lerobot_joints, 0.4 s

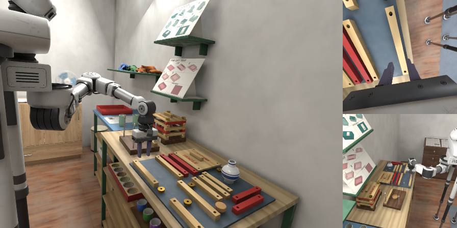R joints -63 106 94 131 80 77 24, 602 -17 99, 0 0 -100, -100 1 0, 34. Torso joints 644. Base. Camera 216 -773 490, 56 80 -21, 83 -55 9
{"j1.pos": -62.7, "j2.pos": 106.0, "j3.pos": 94.1, "j4.pos": 131.0, "j5.pos": 80.3, "j6.pos": 76.5, "j7.pos": 24.0, "grip.pos": 31, "t1.pos": 643.8, "forward.pos": 0.0, "left.pos": 0.0, "turn_left.pos": 0.0}

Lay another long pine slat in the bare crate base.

{"j1.pos": -61.4, "j2.pos": 105.1, "j3.pos": 96.3, "j4.pos": 131.7, "j5.pos": 82.5, "j6.pos": 75.2, "j7.pos": 22.0, "grip.pos": 31, "t1.pos": 643.8, "forward.pos": -0.2, "left.pos": 0.0, "turn_left.pos": 0.0}
